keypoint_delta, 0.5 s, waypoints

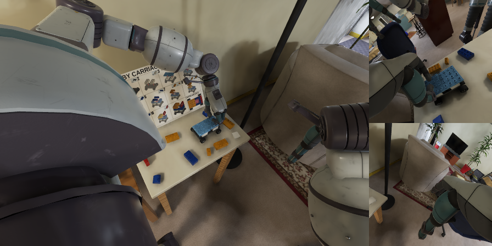R 381 457 246, 0 100 0, 85 0 52, 119, tips 21 -14 152, 30 130 154, 6 130 155. L 135 624 489, 1 100 0, -53 0 85, 4, tips 24 -38 133, 27 -71 135, 8 -54 92. Base. Head 58 53. Camera 1456, 0 80 60, 100 0 0

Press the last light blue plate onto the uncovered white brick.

R500500500i500500500m500500500 L500500500502500496497500503t500491500i501507500m500500500 B500500500
